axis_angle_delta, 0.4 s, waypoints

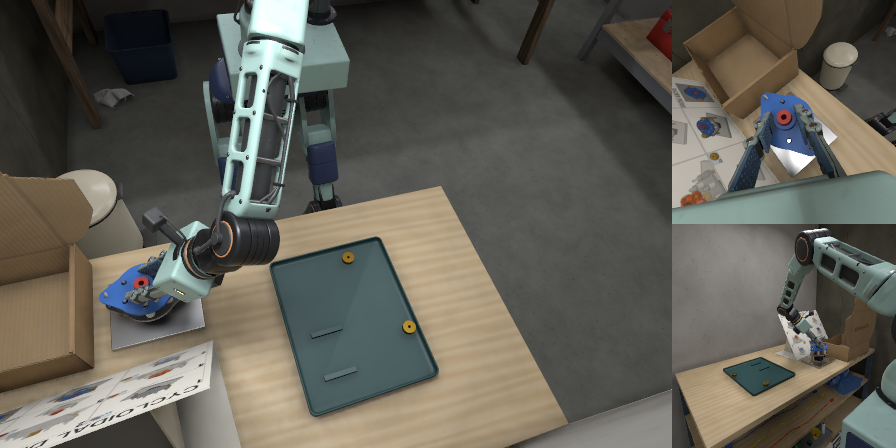R 522 -312 114, -29 -61 -73, -90 44 -1, 37. Base. Camera 905 -142 806, -51 21 -83, 27 96 8

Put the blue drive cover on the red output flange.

position: 0.0 0.0 -0.2; rotation: 0.63 -0.78 -0.05 0.1; gripper: 5.2
base: 0.0 0.0 0.0
